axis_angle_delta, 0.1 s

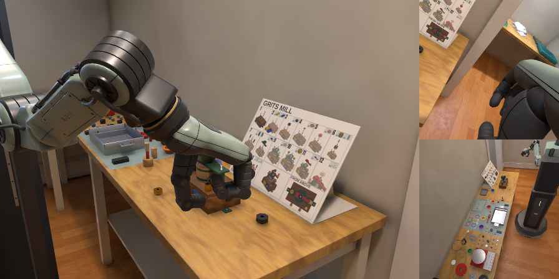R 701 337 1046, 1 5 -100, 15 99 5, 16, tips 23 32 128, 23 81 130, 8 52 90, -13 48 80. Base. Camera 1120 86 1327, -82 47 -33, 50 87 0

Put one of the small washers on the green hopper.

position: 0.0 0.0 0.1; gripper: 1.6; thumb: 0.0 0.0 0.0; index: 0.0 0.0 -0.1; middle: 0.0 0.0 0.0; ring: 0.0 0.0 -0.1
base: -5.8 0.0 -0.3
